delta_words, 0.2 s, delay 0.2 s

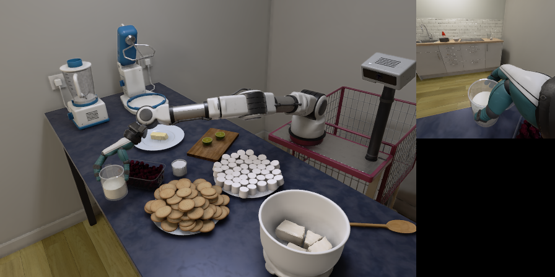R -352 616 820, -3 82 -58, -99 -12 -11, 72, tips 14 4 125, 21 91 125, 4 91 125, -12 87 122. Camera 739, -3 51 86, 100 5 0

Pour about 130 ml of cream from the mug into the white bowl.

R up 2 tipaway 0 close 15t505534496i499482500m500490499r500500500
